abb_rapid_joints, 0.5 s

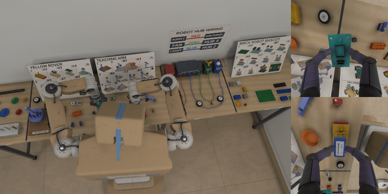R joints 102 -1 -111 97 -68 9 3, 335 -58 109, -2 0 -100, -100 -7 2, 25, tips 0 -20 146, 0 21 145. L joints 106 21 -114 102 -69 10 96, 384 190 129, -1 0 -100, -28 96 0, 40, tips 0 29 146, 0 -28 147. Torso joints 528. Base. Camera -195 -79 1437, 42 -3 -91, -7 -100 1
T_ROB_R: MoveAbsJ [101.5,-1.3,-110.8,96.6,-67.9,9.1,3.4], vmax, fine, tool0;
T_ROB_R: g_MoveTo 24.6;
T_ROB_R: Set_thumb [0.0,-20.2,145.7];
T_ROB_R: Set_index [0.0,21.0,145.0];
T_ROB_L: MoveAbsJ [105.7,21.4,-114.3,102.4,-68.6,9.6,96.2], vmax, fine, tool0;
T_ROB_L: g_MoveTo 40.5;
T_ROB_L: Set_thumb [0.0,28.7,146.0];
T_ROB_L: Set_index [0.0,-28.3,147.0];
Set_torso [528.2];
Set_base [0.0,0.0,0.0];

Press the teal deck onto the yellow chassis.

T_ROB_R: MoveAbsJ [97.2,-2.9,-113.5,93.6,-65.8,5.7,2.2], vmax, fine, tool0;
T_ROB_R: g_MoveTo 10.1;
T_ROB_R: Set_thumb [0.0,14.7,126.7];
T_ROB_R: Set_index [0.0,-28.1,111.0];
T_ROB_L: g_MoveTo 25.5;
T_ROB_L: Set_thumb [0.0,-9.5,127.4];
T_ROB_L: Set_index [0.0,24.2,114.6];
Set_base [0.0,-0.1,0.0];
